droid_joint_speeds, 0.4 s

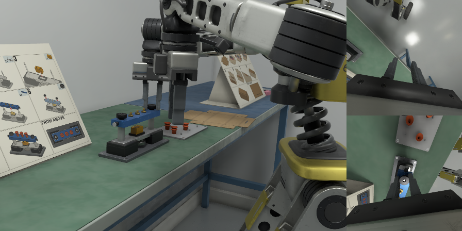R joints 79 29 -76 109 -97 101 164, 393 -78 109, 0 0 -100, -100 -8 0, 23. L joints 91 79 -76 134 101 -101 -110, 301 288 167, 0 0 -100, -25 97 0, 36. Torso joints 409. Base. Camera 255 1020 331, 7 -97 -22, -100 -8 5

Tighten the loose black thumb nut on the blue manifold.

[0.00, -0.01, 0.00, -0.01, 0.00, 0.00, 0.03, 0.66, 0.00, 0.00, 0.00, 0.00, 0.00, 0.00, 0.00, 0.67, 0.000, 0.000, 0.000, 0.000]
